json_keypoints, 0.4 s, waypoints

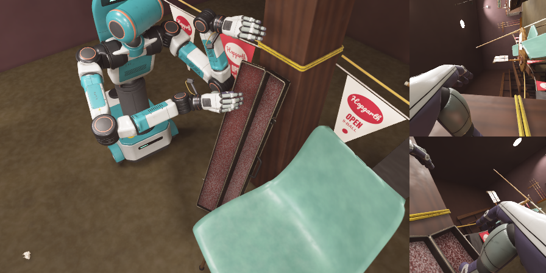R 644 210 763, 22 97 -9, 86 -16 48, 72, tips 15 4 122, 21 91 122, 4 91 123, -13 91 119, -27 90 104. L 637 308 969, 57 75 -32, -77 36 -52, 93, tips 15 25 115, 21 -118 110, 3 -119 114, -12 -120 110, -29 -115 88. Camera 1444 -438 1583, -59 37 -72, 55 83 -3
{"right": {"points": [617.3, 94.0, 773.3, 604.4, 217.7, 740.6, 684.2, 203.2, 784.7], "thumb": [14.8, 3.7, 122.2], "index": [20.8, 90.7, 122.1], "middle": [3.8, 91.3, 122.8], "ring": [-12.6, 91.1, 119.5], "little": [-27.3, 90.4, 103.7]}, "left": {"points": [568.2, 217.9, 1007.5, 593.4, 328.8, 939.2, 680.6, 287.6, 998.2], "thumb": [14.5, 25.1, 115.4], "index": [21.4, -117.9, 110.2], "middle": [3.5, -118.6, 114.2], "ring": [-12.3, -119.8, 110.5], "little": [-28.9, -114.5, 88.2]}}

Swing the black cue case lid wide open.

{"right": {"points": [668.5, 137.5, 848.4, 653.0, 259.1, 809.6, 732.2, 249.0, 855.5], "thumb": [14.9, 4.5, 122.2], "index": [20.7, 90.4, 122.1], "middle": [3.8, 90.8, 122.7], "ring": [-12.6, 91.3, 119.5], "little": [-27.4, 91.2, 103.8]}, "left": {"points": [568.2, 218.2, 1007.6, 593.4, 329.0, 939.1, 680.7, 287.8, 998.1], "thumb": [13.9, 25.1, 115.3], "index": [20.9, -118.2, 110.1], "middle": [3.5, -118.6, 114.1], "ring": [-12.1, -119.9, 110.2], "little": [-28.6, -114.5, 88.3]}}
